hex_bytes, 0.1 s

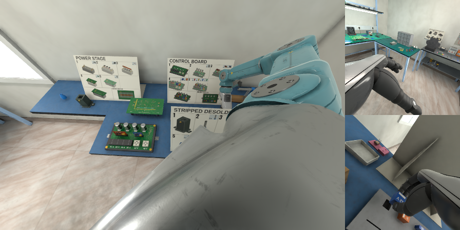R 306 586 408, 0 100 0, -5 0 -100, 23, tips 16 28 124, 21 66 125, 4 65 125. L -478 264 0, -60 64 47, 62 0 79, 96, tips 15 12 123, 21 -106 124, 4 -106 125. Base. Head -44 56. Camera 1449, 0 83 56, 100 0 0

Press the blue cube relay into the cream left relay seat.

73F7ED7D47A379D801EB8800800800800800800800800800800800800800800800000800800800800800800800800800800800800800800
